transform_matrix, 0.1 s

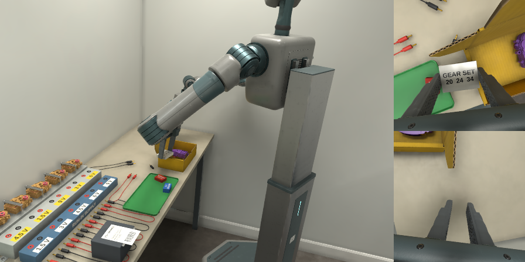R 697 -46 147, 18 10 -98, 93 29 20, 30. L 462 268 109, 16 4 -99, 25 -97 0, 74. Base. Camera -668 1284 860, 62 -69 -38, -72 -69 7
right matrix: -0.304 0.935 0.182 0.697 0.952 0.291 0.096 -0.046 0.036 0.202 -0.979 0.147; gripper: 0.030
left matrix: 0.953 0.255 0.163 0.462 0.251 -0.967 0.042 0.268 0.169 0.001 -0.986 0.109; gripper: 0.074
base: 0.000 0.000 0.000

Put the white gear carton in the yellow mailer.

right matrix: -0.305 0.935 0.181 0.697 0.952 0.291 0.096 -0.046 0.037 0.202 -0.979 0.147
left matrix: 0.912 0.376 0.162 0.495 0.371 -0.926 0.065 0.212 0.175 0.001 -0.985 0.107; gripper: 0.072
